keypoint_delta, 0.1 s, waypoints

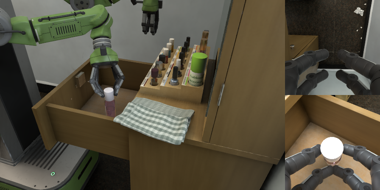R -108 422 610, 15 77 -62, -97 1 -23, 25, tips 19 -20 146, 18 20 146, -18 5 145, -18 -5 145. L 39 353 1021, 0 100 0, 30 0 95, 12, tips 18 14 147, 18 -14 146, -18 -14 146, -18 14 147. Base. Camera 564, 1 57 82, 100 -1 0

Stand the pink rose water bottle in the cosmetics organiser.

R512448496496505509525507512t500520492i500472488m500476486r500524486 L499499499500500497503501506t500500500i500500500m500500500r500500500 B500500500
